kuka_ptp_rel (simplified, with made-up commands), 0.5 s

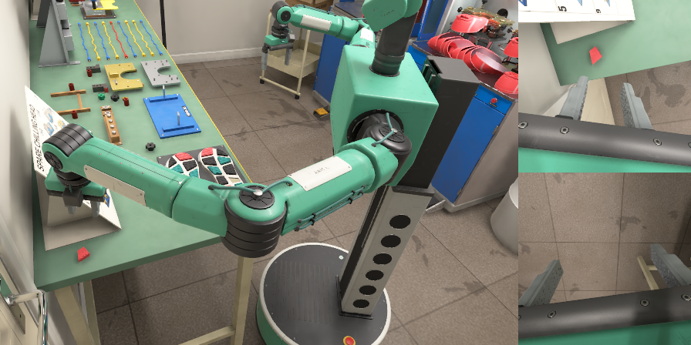R joints 104 104 -92 124 94 -102 -110, 344 -531 1053, 0 1 -100, 75 66 1, 110. L joints 98 50 -96 70 -79 81 116, 730 401 1052, 15 -17 -98, -98 -12 -13, 41. Torso joints 643. Base. Camera 336 979 1700, 1 -77 -63, -99 -9 9

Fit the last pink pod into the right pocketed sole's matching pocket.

R: PTP_REL {A1 0.03, A2 0.13, A3 0.04, A4 0.11, A5 0.01, A6 -0.03, A7 -0.02}
L: PTP_REL {A1 -5.88, A2 -6.49, A3 -0.50, A4 -10.21, A5 1.13, A6 -6.38, A7 24.77}
